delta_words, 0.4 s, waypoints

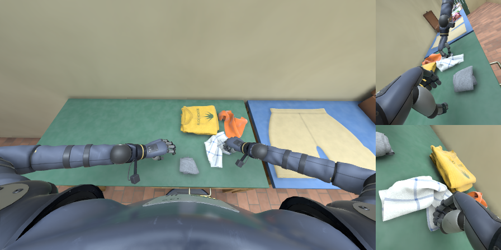R 238 715 270, -2 100 3, -60 -4 80, 0, tips 15 43 123, 21 55 125, 4 55 124, -13 55 122, -28 56 109. L -100 603 199, 23 97 11, -88 26 -39, 45, tips 15 -17 124, 21 -77 125, 4 -77 126, -13 -77 122, -28 -79 109. Base. Head 3 58. Camera 1529, 0 85 53, 100 0 0

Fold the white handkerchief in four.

R right 1 down 2 tipaway 0t500503502i500494501m500493501r500492499l501492500 L right 0 open 1t500500500i500500500m500500500r500500500l500500500 B500500500 E499500
